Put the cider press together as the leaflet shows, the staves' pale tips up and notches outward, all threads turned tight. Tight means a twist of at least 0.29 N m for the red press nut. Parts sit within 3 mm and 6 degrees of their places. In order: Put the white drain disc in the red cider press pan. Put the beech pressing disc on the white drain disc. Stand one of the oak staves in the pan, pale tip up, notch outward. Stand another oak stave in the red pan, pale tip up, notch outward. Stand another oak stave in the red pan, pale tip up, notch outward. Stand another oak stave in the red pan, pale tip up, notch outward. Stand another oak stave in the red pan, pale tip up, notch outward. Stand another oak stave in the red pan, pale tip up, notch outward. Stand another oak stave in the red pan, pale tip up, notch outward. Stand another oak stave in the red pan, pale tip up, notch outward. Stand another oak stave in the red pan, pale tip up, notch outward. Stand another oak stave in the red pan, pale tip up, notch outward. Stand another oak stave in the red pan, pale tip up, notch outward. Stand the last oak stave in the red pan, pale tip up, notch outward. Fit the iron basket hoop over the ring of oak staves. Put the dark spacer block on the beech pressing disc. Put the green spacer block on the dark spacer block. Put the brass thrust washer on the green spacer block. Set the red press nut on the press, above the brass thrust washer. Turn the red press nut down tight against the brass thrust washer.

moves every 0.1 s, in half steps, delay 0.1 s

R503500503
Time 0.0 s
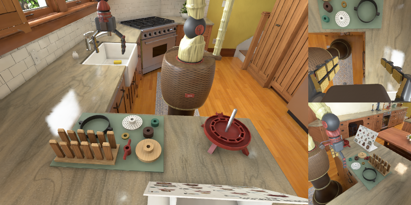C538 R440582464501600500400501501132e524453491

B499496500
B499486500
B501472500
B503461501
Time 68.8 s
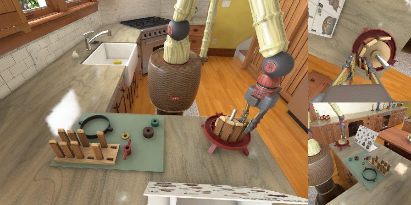C538 R600623368501600500453501588024e567476438

R503454503
R504422505
R501400504
R485390504
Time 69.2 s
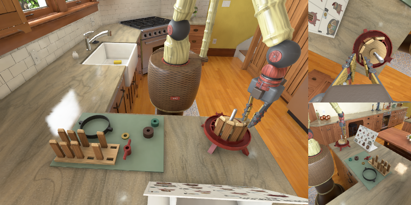C538 R600611368501600499453501588024e565472443

R461400503501500502504
R423432501501504502500
R392468500501506502500
R373500500501508502500
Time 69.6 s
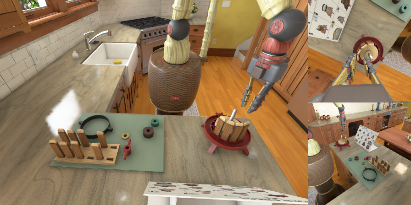C538 R589594368501600499455501589026e557462452

R371514500501510502500
R372522501501512502500
R372526501500514503500
R370526502500514503500
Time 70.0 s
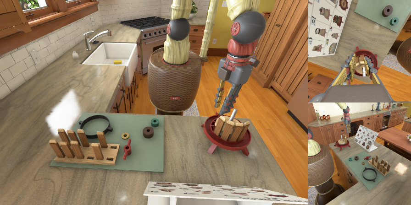C538 R563596367502600500461501592028e547460454

R370526502500514503500
R370526502500514503500
R369526501501514504500
R369526501501514504500
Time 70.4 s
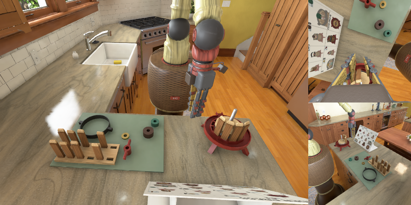C538 R537601367501600500470501596028e538461453

R369526501500514503500
R370526502500514503500
R370526502500514503500
R370526502500514503500
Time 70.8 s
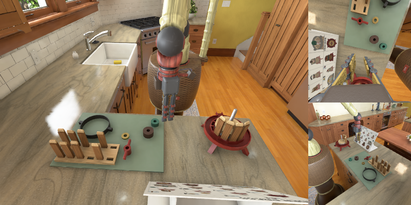C538 R510606366501600500480500598028e527464449

R369526504500514503500
R368526502500514503500
R369526501500514503500
R370526502500514503500
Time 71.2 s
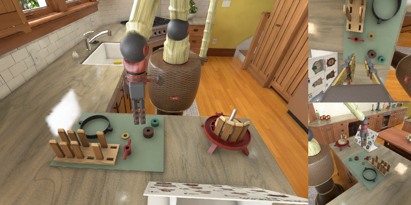C538 R484611366501600500489500599028e515468444

R370526502500514503500
R370526502500512503500
R370526502500512503500
R370526502500510503500
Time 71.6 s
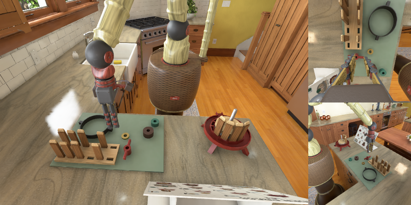C538 R457616365501600500498500600028e501475440

R370526502500508503500
R379524503500506503500
R392522503
R417516503
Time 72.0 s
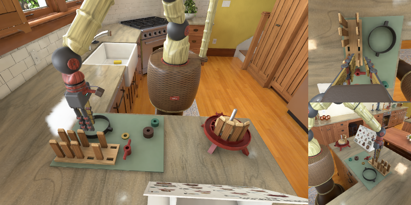C538 R432621365501600501504499600028e487485437

R444512504
R474506503
R493502504
hold
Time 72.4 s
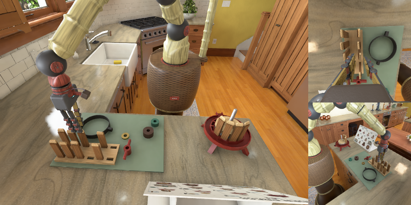C538 R422623365501600500504499600028e480491435

hold
R501516504498500501500
R501532504
R503546503
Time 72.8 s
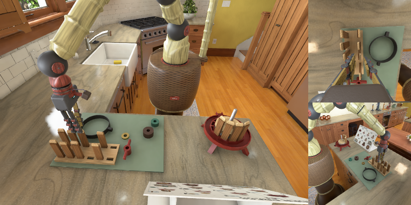C538 R422625365500600500504500600028e479491435

R500546500
R501542502
R503530503498500501472
R504516505
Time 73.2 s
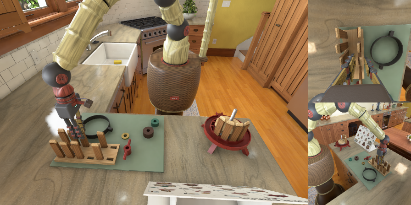C538 R421634365500600500504500600028e477496433

hold
hold
hold
hold
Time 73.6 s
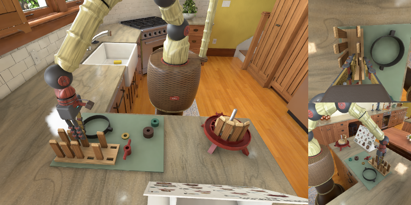C538 R422635365500600500504500600018e477497432

hold
hold
hold
hold
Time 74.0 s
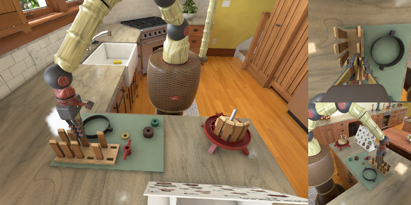C538 R422635365500600500504500600010e477497432

R501496504
R503480503
R503458503
R503428503
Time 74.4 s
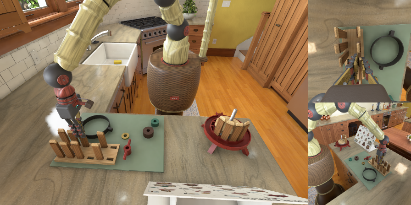C538 R421633365499600499504501600010e477496433

R504408505
R509386505
R524378504502498499500
R555386504502494499500
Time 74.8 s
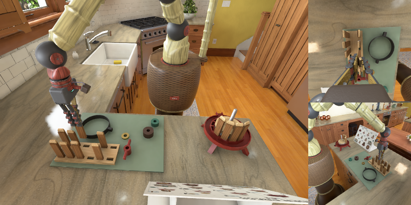C538 R423613365499600499504501600010e482486438

R590408506502492499500
R617436508502488499500
R628456509502484499500
R636474508502480499500
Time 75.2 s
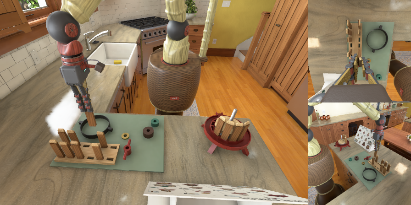C538 R441596366499600499497501600010e495473445

R637482507500476497500
R638486508500474497500
R638486508502474496500
R638484508500474497500
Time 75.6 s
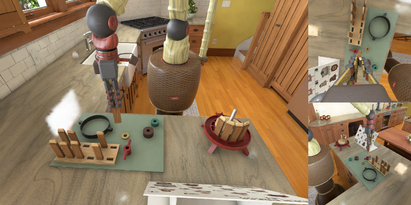C538 R468593367499600499481500598010e509464451

R638484508500474497500
R641486509502474499500
R641486509502474499500
R641486509500474497500
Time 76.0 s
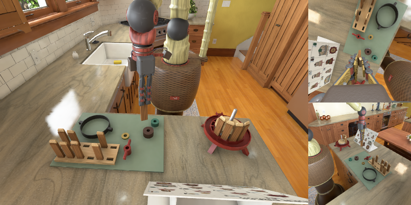C538 R495589369498600500463500593010e522459457

R638486508500474497500
R640486510502474496500
R641486509500474497500
R641486509500474497500
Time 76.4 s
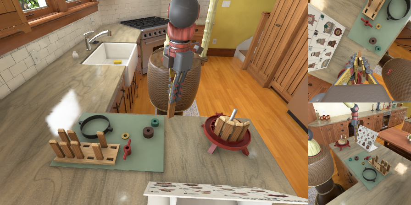C538 R523586370499600500447499585010e532456462

R641486509502474499500
R641486509502474499500
R641486509500476497500
R641486509500476497500
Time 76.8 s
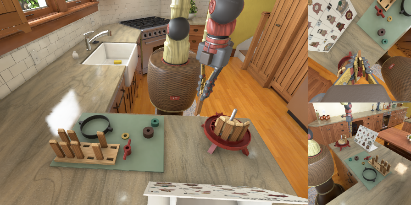C538 R550583371498600500433499574010e540455464

R640486510500474497500
R641488509500476497500
R641488509500478497500
R643492510502482499500
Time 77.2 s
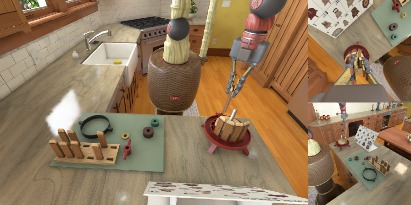C538 R577580372499600500421499562010e548456464

R640500510502486499500
R624530510500490497500
R600560509500494497500
R559598506
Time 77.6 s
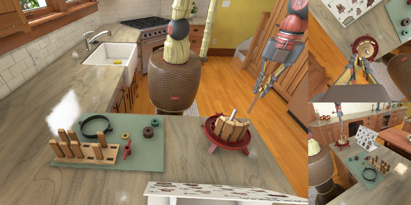C538 R603582374498600500416498554010e558459459

R528620503
R508630504
R503618503
R503592503
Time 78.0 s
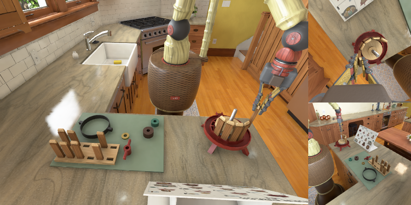C538 R608605373499600501416498554010e566467449

R504566505
R504532505
R502514506
hold
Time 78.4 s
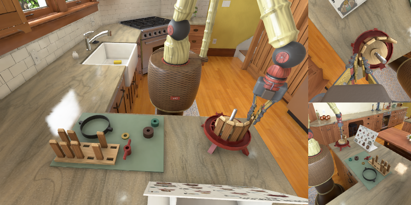C538 R608616374499600501416499554010e570473444

hold
R503502503
R500506503
R498510504499498498500
R497512505
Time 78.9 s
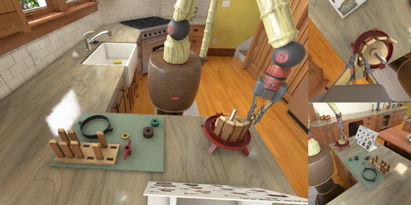C538 R608617374499600500416499554010e570473444

R498510504499500498500
R501512504
R503514503
R503514503
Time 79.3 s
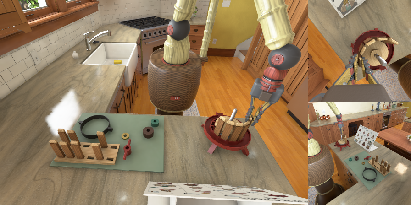C538 R607619374501600500415501553010e569474443

R503512503
R503512503
R503514503
R503514503
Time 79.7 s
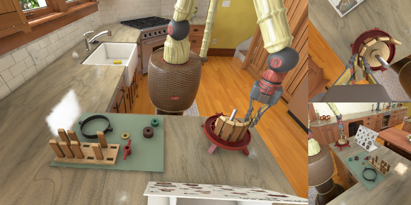C538 R607621374501600500415501553010e570475442

R503514503
R501502504
hold
hold
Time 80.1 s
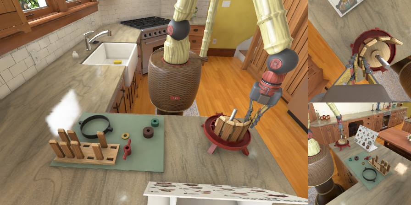C538 R607622374500600500415501553010e570476442

hold
R503502503
hold
R503502503500500500514
hold
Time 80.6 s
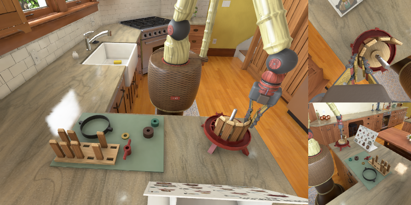C538 R607622374501600500415501553010e570476442

hold
hold
hold
hold
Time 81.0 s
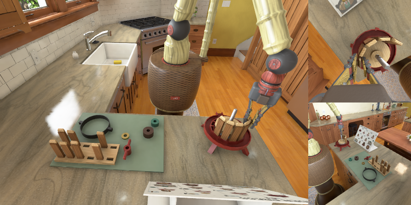C538 R607622374501600500415501553019e570476442

R503494503
R503472503
R500444503
R493412504498498501500
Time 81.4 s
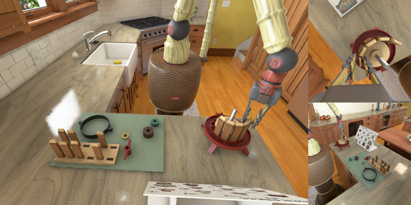C538 R607620374501600500415501553024e570474443

R473400501500494500504
R436410498501486502500
R399438497501478502500
R376468493501466502500
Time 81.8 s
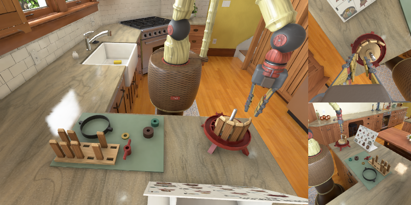C538 R600602374501600500413501549024e562465451

R367492492500456503500
R364506495500448503500
R364510495500442503500
R364512495501440504500
